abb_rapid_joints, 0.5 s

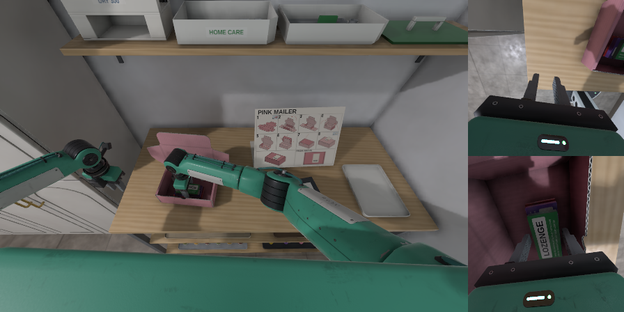R joints 51 -16 -82 55 49 -82 164, 503 225 49, 0 1 -100, -100 6 0, 62. L joints 20 75 -41 110 69 -77 25, 446 471 147, -1 0 -100, -9 -100 0, 28. Torso joints 815. Base. Head 2 52. Camera 130 7 778, 61 2 -79, 4 -100 0
T_ROB_R: MoveAbsJ [50.8,-16.3,-82.1,54.5,48.6,-82.5,164.1], vmax, fine, tool0;
T_ROB_R: g_MoveTo 62.0;
T_ROB_L: MoveAbsJ [19.9,74.8,-40.6,109.9,69.4,-77.0,25.2], vmax, fine, tool0;
T_ROB_L: g_MoveTo 28.3;
Set_torso [814.7];
Set_base [0.0,0.0,0.0];
Set_head [2.2,52.1];

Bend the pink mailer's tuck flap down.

T_ROB_R: MoveAbsJ [57.1,-12.2,-81.2,69.4,53.2,-92.0,163.0], vmax, fine, tool0;
T_ROB_R: g_MoveTo 44.3;
T_ROB_L: MoveAbsJ [25.1,73.8,-38.1,110.0,73.8,-83.3,24.9], vmax, fine, tool0;
T_ROB_L: g_MoveTo 52.3;
Set_head [2.3,52.0];
